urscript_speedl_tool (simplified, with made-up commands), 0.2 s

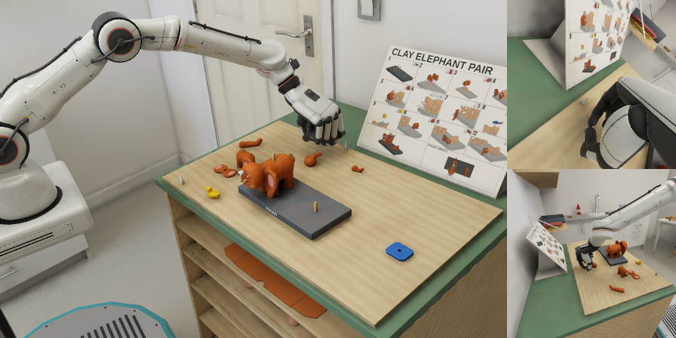R 121 695 1239, 0 100 1, 86 1 -51, 0, tips 24 52 155, 26 78 157, 9 62 97, -14 58 86, -30 57 78. Base. Camera 730, -6 52 85, 99 11 0

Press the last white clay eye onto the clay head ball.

speedl(in_tool([-0.037, -0.011, -0.186, 0.20, 0.34, 0.32]), a=5)
rq_move(255)
set_thumb([0.000, 0.000, 0.000])
set_index([0.000, -0.006, 0.000])
set_middle([0.000, 0.005, -0.014])
set_ring([-0.004, 0.003, -0.007])
set_little([-0.003, 0.004, -0.012])
set_base([0.000, 0.000, 0.00])
